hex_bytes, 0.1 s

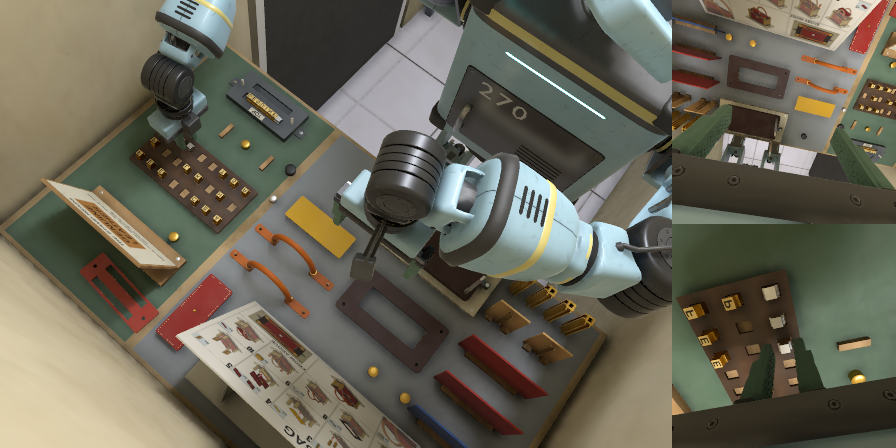R -225 1069 599, 0 100 -1, 64 1 77, 22. L 116 716 253, 0 100 0, -78 0 62, 110. Base. Camera 1115, 8 93 36, 100 -9 0

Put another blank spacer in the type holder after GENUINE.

800804833800800800CD4800800800800800800000800800800
